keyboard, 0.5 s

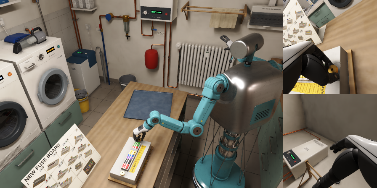R 691 720 1732, -29 22 93, -39 -91 10, 96, tips 15 -12 123, 21 106 124, 4 106 125. L -47 1079 974, 0 100 0, 98 0 18, 8, tips 15 -29 124, 16 -60 125, 7 -43 72. Base. Camera 2014, -2 58 81, 100 3 0

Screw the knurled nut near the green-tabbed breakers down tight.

L> e14 x8 thumb 0 -2 -1 index 1 2 -1 middle 0 0 -4
